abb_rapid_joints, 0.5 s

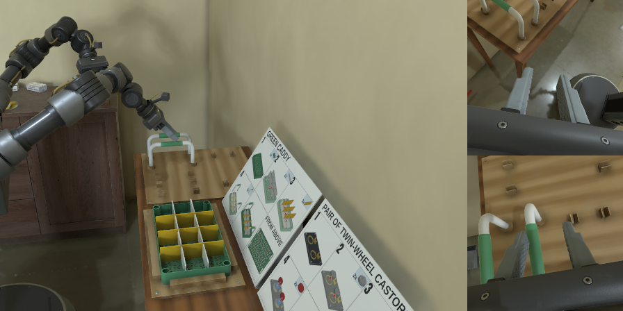R joints 120 -7 -112 69 -73 -4 -5, 694 -15 949, 65 -11 -76, -17 -99 0, 44. L joints 123 62 -84 103 -72 42 -100, 493 289 1062, 20 -69 -69, -96 -28 0, 31. Torso joints 530. Base. Camera 290 -1487 1606, 36 82 -44, 92 -39 3
T_ROB_R: MoveAbsJ [119.9,-6.7,-111.8,69.2,-73.4,-4.1,-4.8], vmax, fine, tool0;
T_ROB_R: g_MoveTo 43.9;
T_ROB_L: MoveAbsJ [122.8,61.8,-84.3,102.8,-72.0,42.4,-100.4], vmax, fine, tool0;
T_ROB_L: g_MoveTo 31.2;
Set_torso [529.6];
Set_base [0.0,0.0,0.0];

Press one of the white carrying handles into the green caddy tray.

T_ROB_R: MoveAbsJ [119.5,-10.6,-112.2,63.3,-73.3,-2.7,-6.5], vmax, fine, tool0;
T_ROB_L: MoveAbsJ [122.8,61.8,-84.3,102.8,-72.0,42.4,-100.5], vmax, fine, tool0;
